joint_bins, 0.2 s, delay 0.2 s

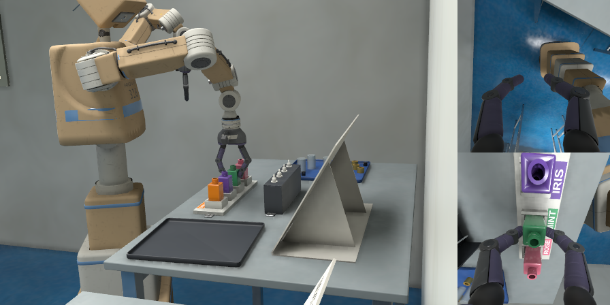R joints 103 10 -123 90 -59 12 14, 405 -147 921, 0 0 -100, -92 40 0, 30, tips 0 -23 146, 0 24 147. L joints 153 52 -127 136 -76 36 -104, 269 334 1122, 0 0 -100, 0 -100 0, 34, tips 0 26 146, 0 -25 147. Torso joints 557. Base. Camera 284 -1819 1357, 6 97 -21, 100 -8 -5

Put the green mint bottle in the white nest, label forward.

128 128 128 128 128 128 128 64 128 119 130 128 142 132 128 128 128 128 128 128 128 70 128 128 128 128 128 128 128 128 128 128
